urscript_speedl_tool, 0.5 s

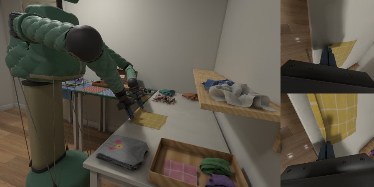R -24 402 914, 50 85 -19, 79 -53 -31, 3. L 44 402 1117, 42 84 -33, 77 -53 -37, 2. Base. Camera 1213, 2 25 97, 100 -8 0

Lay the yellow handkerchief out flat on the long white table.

speedl(in_tool([-0.002, -0.043, -0.026, 0.01, -0.02, 0.01]), a=5) # right
rq_move(243) # right
speedl(in_tool([-0.005, -0.030, -0.017, 0.00, 0.00, 0.00]), a=5) # left
rq_move(243) # left
set_base([0.000, 0.000, 0.000])
